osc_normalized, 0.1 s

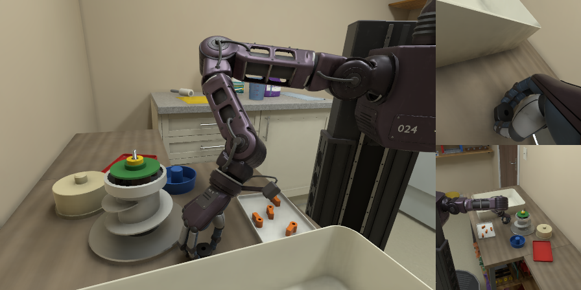R 359 -436 815, 0 0 -100, 71 -70 0, 26, tips 13 20 104, 20 58 105, 5 58 105, -8 36 47, -18 35 43. Base. Camera 680 -360 1139, -93 -16 -34, -18 98 4

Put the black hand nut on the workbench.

[0.000, 0.000, 0.000, 0.000, 0.000, 0.000, 0.70, -0.006, -0.062, 0.013, 0.006, 0.031, 0.006, 0.000, 0.031, 0.013, 0.000, 0.000, 0.000, 0.000, 0.000, 0.000, 0.000, 0.000, 0.000]
